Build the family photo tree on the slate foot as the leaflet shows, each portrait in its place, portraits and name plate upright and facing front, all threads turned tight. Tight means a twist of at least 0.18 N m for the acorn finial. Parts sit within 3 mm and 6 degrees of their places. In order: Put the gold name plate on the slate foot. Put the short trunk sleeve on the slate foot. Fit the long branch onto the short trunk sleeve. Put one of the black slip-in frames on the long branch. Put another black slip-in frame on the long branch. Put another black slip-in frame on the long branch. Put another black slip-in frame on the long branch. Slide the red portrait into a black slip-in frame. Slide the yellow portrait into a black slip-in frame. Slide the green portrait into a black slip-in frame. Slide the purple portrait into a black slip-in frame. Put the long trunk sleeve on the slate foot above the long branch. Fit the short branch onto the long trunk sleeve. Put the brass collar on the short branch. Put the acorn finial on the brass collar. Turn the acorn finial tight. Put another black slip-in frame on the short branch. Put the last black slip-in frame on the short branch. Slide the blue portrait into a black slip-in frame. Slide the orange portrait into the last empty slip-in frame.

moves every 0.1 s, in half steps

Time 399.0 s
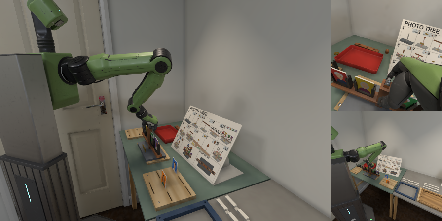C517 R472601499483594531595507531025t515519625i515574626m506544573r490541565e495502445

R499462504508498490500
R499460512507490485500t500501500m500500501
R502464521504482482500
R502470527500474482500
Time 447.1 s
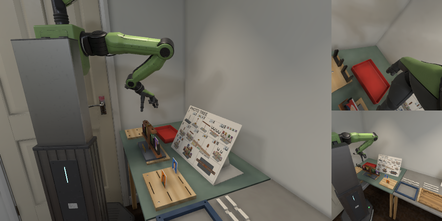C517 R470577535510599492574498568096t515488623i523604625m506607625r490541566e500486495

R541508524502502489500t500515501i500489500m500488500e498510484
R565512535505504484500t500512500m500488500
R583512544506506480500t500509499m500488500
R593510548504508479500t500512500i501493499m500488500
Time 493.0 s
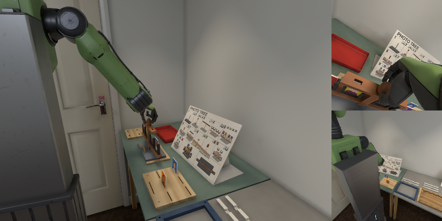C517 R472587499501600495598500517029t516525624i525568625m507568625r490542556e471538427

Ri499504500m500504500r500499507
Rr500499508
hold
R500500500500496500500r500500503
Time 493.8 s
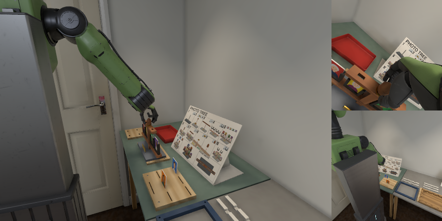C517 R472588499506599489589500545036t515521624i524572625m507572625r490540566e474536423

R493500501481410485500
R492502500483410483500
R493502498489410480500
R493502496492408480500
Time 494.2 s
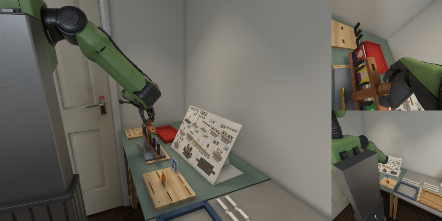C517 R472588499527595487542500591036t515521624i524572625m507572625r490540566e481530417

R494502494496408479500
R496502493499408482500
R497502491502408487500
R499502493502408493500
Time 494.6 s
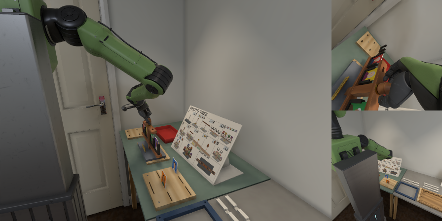C517 R471588499542590511476500597036t515521624i524572625m507572625r490540566e494514413

R503502494500406500500
R504502496496408504500
R504502496499420501500
R504500496506436497500
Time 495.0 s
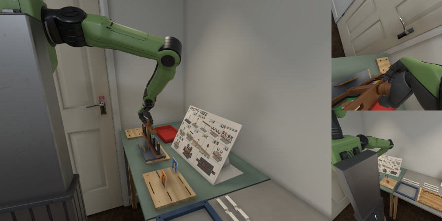C517 R471588499527590534421500562036t515521624i524572625m507572625r490540566e503493423

R503498494510454496500
R503498494509470495500
R503500497506486497500
hold
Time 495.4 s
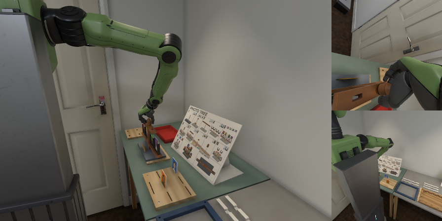C517 R471588498520587545409500540036t515521624i524572625m507572625r490540566e504491424

R499500501500500500500
hold
hold
hold
hold
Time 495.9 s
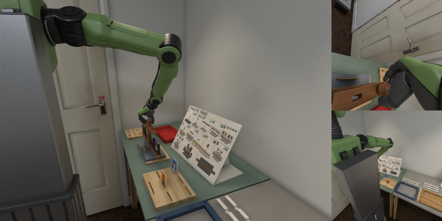C517 R471588498520587545408500540036t515521624i524572625m507572625r490540566e504491424

R501500501t500504500i500496500m500495500
R503500503t500505500
Rt499505500i500496500m500494500
Rt499504500i500496500m500494500
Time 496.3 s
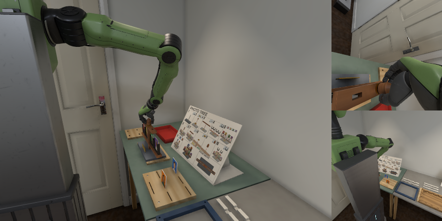C517 R472588499520587545409500540026t515526624i524568625m507567626r490540566e504491424

Rt500504500i500496500m500494500
R500500500500502500500t500505500i500496500m500500499
R499500501494518503500t500503500i500499500m499497499
R498500504489536505500t501509498i499497499m499494498r500500498
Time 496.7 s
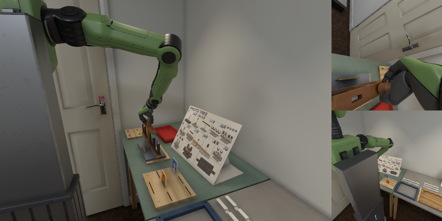C517 R472588499522588541412500548024t515527625i524566626m506566626r490540566e504491424

R497500506490556507500t502512496i499495498m499491497r500500497
R494498506494572506500m500492497r500500497
R494496503500580500500t502513496i499494498r500500497
R494496503504582496500t502515496r500500497
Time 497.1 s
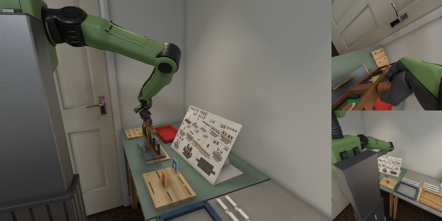C517 R472588499537590522449500586021t515529624i523566625m506564625r490541562e501499419

R493498504501582499500t501516495i499492498m500492497r500500497
R494498506500582506500r500500497
R496496507498582513500t501515496r500501497
R498496507501580516500
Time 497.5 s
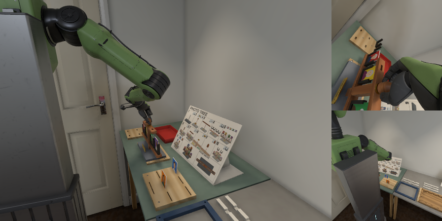C517 R472588499538593498506500600020t514529624i524565625m506564625r490541558e489521413

R500494506502580517500
R501494504505580517500r500501498
R501494504509580519500
R503496503514580517500
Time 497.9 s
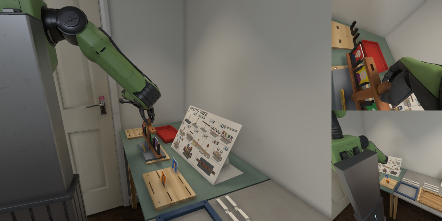C517 R472588499519597485561500579020t513529624i524565625m506564625r490542556e480532418

R504494502515578516500
R501494501517576512500
R501496501515568510500
R501496501514556506500t505516495r500501500
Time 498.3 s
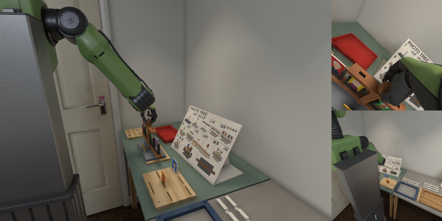C517 R472588499504599490592500538020t513529624i524565625m506563625r490542556e474537424

R501494501511542503500
R500496503510528502500
R500496503506514500500
hold
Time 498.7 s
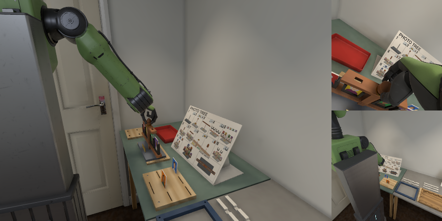C517 R472588499501600494598500521020t514529624i524565625m506563625r490543556e472538426

hold
Rt504512497i499494498m500495498
Rt501504499i500498499m500498499
Rt500499500i500501500m500501500
Rt500498500i500502500m500502500
Rt500497500i500503500m500503500
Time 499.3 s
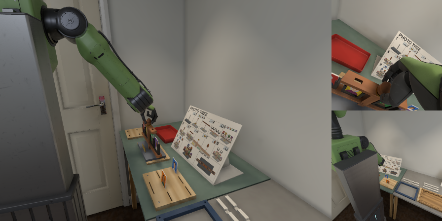C517 R472588499501600495598500521024t513527624i524567625m506565625r490543556e472538426

R499498501500500500500t500497500i500504500m500504500
Rt501495500i500504500m500508500r500498504
R500500500i500503500m500506500r500499505
Rt501498500r500499505
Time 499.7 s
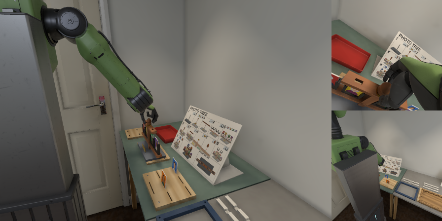C517 R472588499501600495598500521035t514522624i524571625m506572625r490542560e472538426

Rr500499505
R500500500500496500500t501500500r500499505
R499502501496480498500r500499504
R499502501489460497500
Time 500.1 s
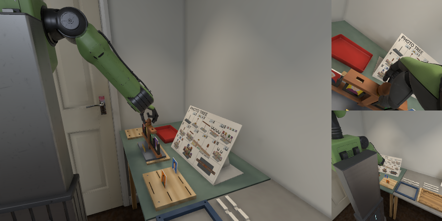C517 R472588500502600493595500531036t515521624i524572625m506573625r490540566e472538425

R499500501485436493500
R496500501480420488500
R494500500481412485500
R493502498483410483500
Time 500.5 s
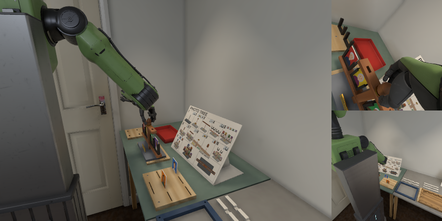C517 R472588500519597485562500579036t515521624i524572625m506573625r490540566e478534420

R493502498489410480500
R492502497492410480500
R493502496496410479500
R496502493499410482500
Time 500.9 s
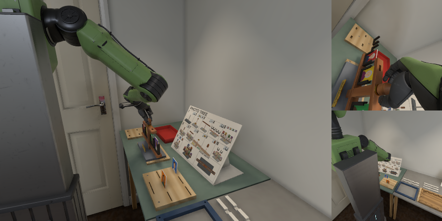C517 R472588500540592501499500600036t515521624i524572625m506573625r490540566e487524414

R499502490502410487500
R500502492502408493500
R503502494499408499500
R504502496497410503500
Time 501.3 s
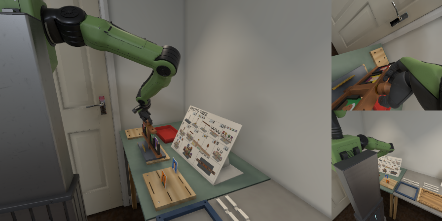C517 R471588499535589528437500577036t515521624i524572625m506573625r490540566e500502417

R504502496500422500500
R503500494506436497500
R503498494509454495500
R503498494509470495500
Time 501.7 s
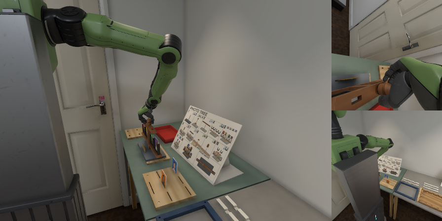C517 R471588499522587544410500544036t515521624i524572625m506573625r490540566e503491424

R501500499506486497500
R500500500
hold
hold
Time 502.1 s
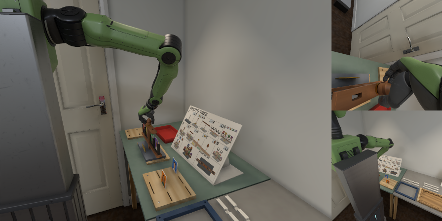C517 R472588499521586546409500541036t515521624i524572625m506573625r490540566e503492424

R500498500499500501500t500505500i500496500m500495500
hold
Ri500496500m500495500
Rt500504500i500496500m500495500
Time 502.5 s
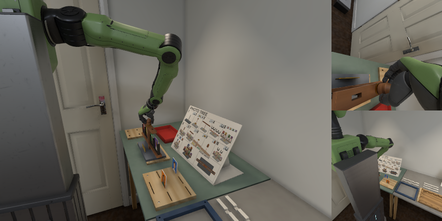C517 R472588499520587545409500540026t515526624i524567625m506567625r490540566e504491424

R500500500t500504500i500496500m500495500
R500500500499502501500t500499500i500496500m500494500
R499500501494518503500t500501500i500501500m500498499
R498500504489536505500t501508498i499498499m500496498r500500499
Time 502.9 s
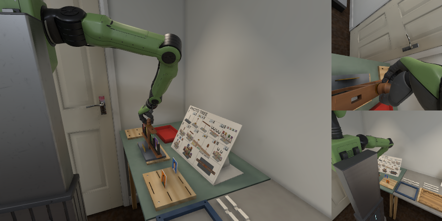C517 R472588499521588543411500545024t515526625i524565625m507565626r490540566e504491424

R497500506490558507500t501515496i499495499m499494497r500500497
R496498504494576506500t501513497i499495499
R494496503500584500500t502513497i499495499m500494498r500500497
R496498504503584497500t502514496i499494498m500493497r500500497
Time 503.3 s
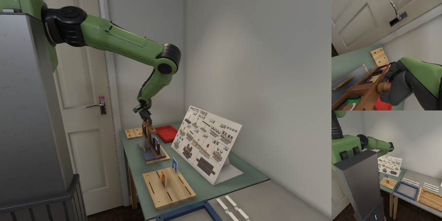C517 R472588499537590521451500587021t515529624i524566625m506565626r490540562e501500418

R494498506500584500500t501514496i499492498m500492497
R496498507498584507500t501515495i499491497m500491496r500500497
R497498508498582513500
R500496508500582517500r500501497
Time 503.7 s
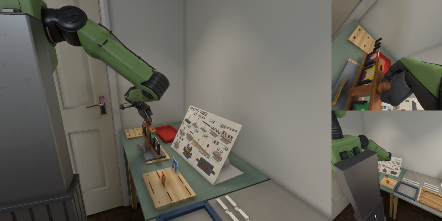C517 R472588499537593497510500600020t514529624i524564625m507564625r490541559e488523413

R503494506504582518500
R501494504507582519500
R503496503509582519500i498493498m499492497r500501499
R503496503514582517500
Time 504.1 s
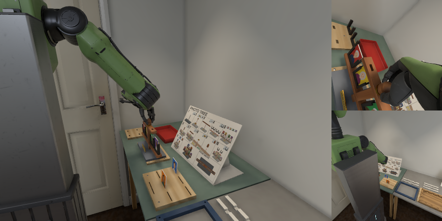C517 R472588499517597485565500576020t514529624i524564625m506564625r490542557e479533419

R504494502517582515500
R503494500520580512500t504515496i499492498r499501499
R503496500518570507500
R503496500515556505500
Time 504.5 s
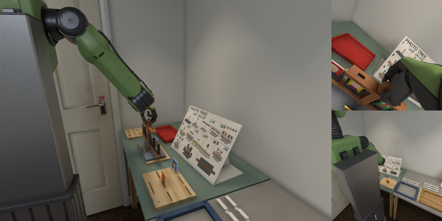C517 R472588499502600492595500532020t514529624i524565625m506563625r489543556e473537424

R500496500514542503500
R500496500510528502500
R500496503506514500500
R500496503i498491497m500494498
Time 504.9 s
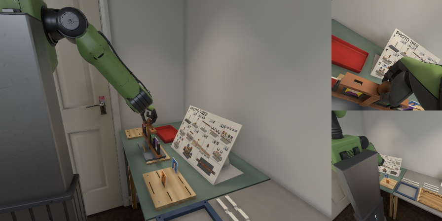C517 R472588499500600497599500514020t514529624i524565625m506563625r489543556e471538426

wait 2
Rt502508498i499496499m500497499
Rt500501500i501500500m500499500
Rt500499500i500502500m500502500
Rt500498500i500503500m500503500
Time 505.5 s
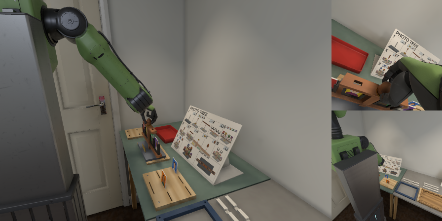C517 R472588499500600497599500514022t514527624i524566625m506564625r489543556e471538426

Rt500497500i500504500m500504500
Rt501495500i500505500m500506500r500499502
Rr501498506
Rr501497507
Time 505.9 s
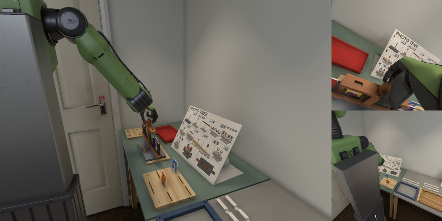C517 R472588500500600498599500515034t515522624i524571625m506571625r490542558e471538426

Rr500498506
Rr500500504
R500500500497490500500r500500503
R499500501490470498500
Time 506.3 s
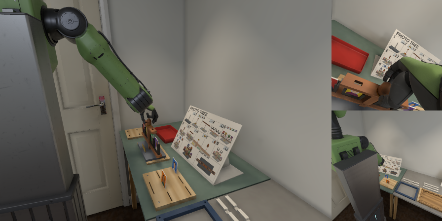C517 R472588499500600497599500515035t515521624i524572625m506572625r490540565e472538426

R499500501485446495500
R497500503480424491500
R496500501479412487500
R493500501482410484500
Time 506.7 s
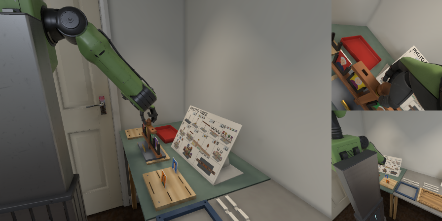C517 R472588500512598486577500563035t515521624i524572625m506572625r490540566e476535422

R492502500485408481500
R493502498488408479500
R493502496493408479500
R493504493496408479500
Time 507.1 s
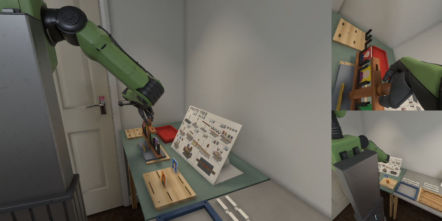C517 R472588500535593493520500598035t515521624i524572625m506572625r490540566e485527415

R497502491500406483500
R500502492503406489500
R502502493502406496500
R503502494499406501500
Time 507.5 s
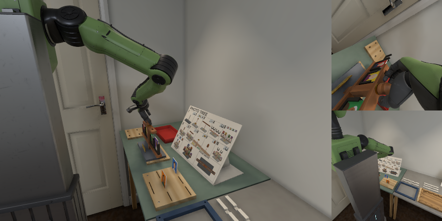C517 R471588499541590518461500592035t515521624i524572625m506572625r490540566e499506415

R504502496499412501500
R504500496501426499500
R503500494507444496500
R503500494510460496500
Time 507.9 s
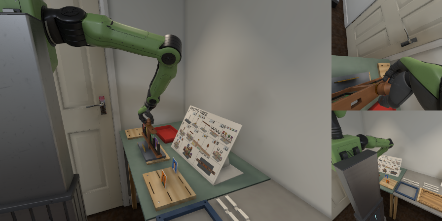C517 R471588499523588541413500550035t515521624i524572625m506572625r490540566e503492424

R502500496507476496500
hold
hold
hold
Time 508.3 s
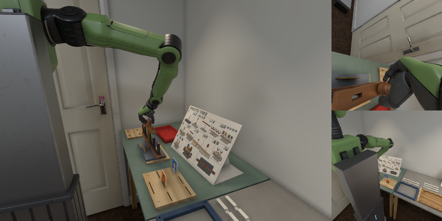C517 R472588499520587546408500540035t515521624i524572625m506572625r490540566e504491424

R500500503499508501500t500505500i500495500m500495500
R500500503497514503500
R500500500496512501500t500505500i500495500m500495500
Rt500504500i500495500m500495500
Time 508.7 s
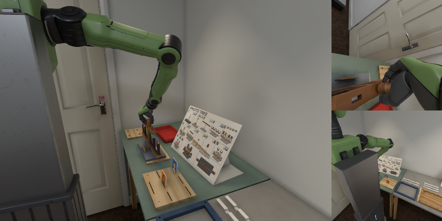C517 R472588499522588543411500546026t515526624i524567625m506567625r490540566e503492424

Rt500504500i500495500m500495500
R499500501500502500500t501500500i499500500m501500500
R500500503497518503500t501507498i499498499m500498498r500500499
R498500504493536504500t501514496i499495498m500495497r500500497
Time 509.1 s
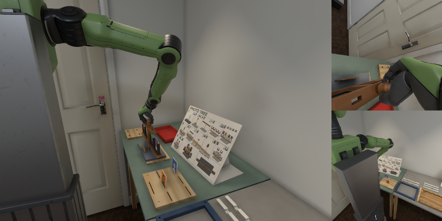C517 R472588499524588540414500551024t515527624i523565625m506566625r490540566e503492424

R496500504494558506500t501518495i499492498m500492497
R494498506497574503500t501516496i499492498r500500497
R496496504500580500500i499492498r500500497
R496498504501582499500
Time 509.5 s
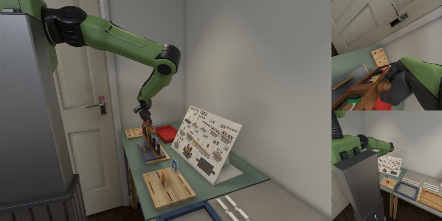C517 R472588499538590522449500586021t515529624i524565625m507565625r490540562e500503417

R496498507500582503500t502515495m499492497r500500497
R498498507498582510500
R500496508500580514500r500501497
R501496507502580517500
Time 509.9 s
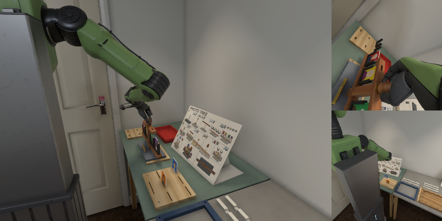C517 R472588499539592501500500600020t514529624i524565625m506565625r490540559e487524413

R503496506504580518500
R504496504507580519500m500493498r500501499
R504496504511578517500
R506496503514578514500
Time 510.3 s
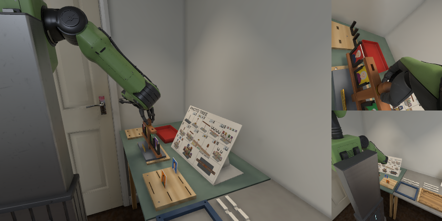C517 R472588499519597485561500579020t513529624i524564625m506564625r490542557e479533419

R504496502517580515500t505515496r500501499
R504496502518578510500
R503496500518568507500
R503496500517554506500
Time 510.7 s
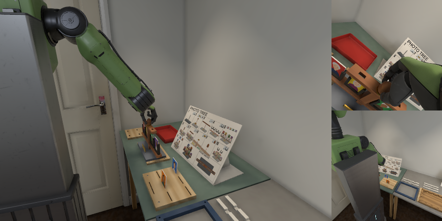C517 R472588499504599490591500540020t514529624i524565625m506564625r490543556e473537424

R501496501514540503500
R501496501513528502500
Ri498490497
hold
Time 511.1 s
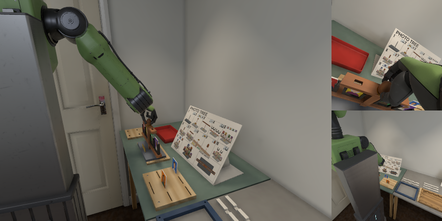C517 R472589499500600499599500514020t514530624i524565626m506564625r490543556e471538425

R503496503501500499500
hold
Rt503511497i499493498m500495498
Rt501504499i500498499m500499499
Rt500499500i500501500m500501500
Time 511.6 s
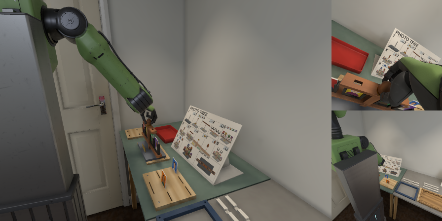C517 R472588499500600499599500514021t514529624i524565626m506564625r490543556e471538425

Rt500498500i500502500m500502500
Rt500498500i500503500m500503500
Rt500497500i500504500m500504500
Rt501494500i500505500m500506500r500498504
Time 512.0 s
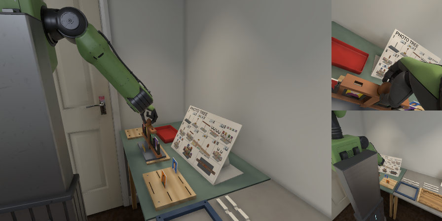C517 R472588500500600500599500514027t514525624i524569626m506567625r490543556e472538426

R500500500t501496500r500497506
Rr500498506
Rr500500506
R500500500499496499500m501500500
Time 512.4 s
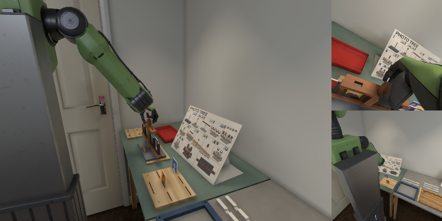C517 R472588500500600500599500514035t515522624i524572626m506572625r490540563e472538426

R499500501493480498500r500500503
R499500501486460497500
R497500500479436492500
R496502501478416488500
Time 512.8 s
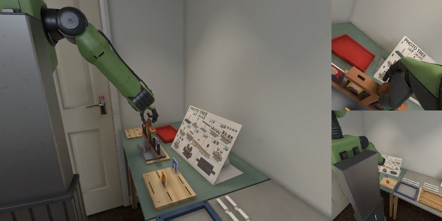C517 R472588500503600493594500534036t515521624i524572626m507572625r490540566e474537424

R494500503481408485500
R494500500483408483500
R493502498486408480500
R492504497489408477500
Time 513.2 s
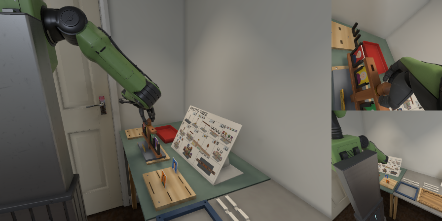C517 R472588500526596488545499590036t515521624i524572626m507572625r490540566e481530417

R493502496493408479500
R496502493498408480500
R497502491502406484500
R500502492503406492500
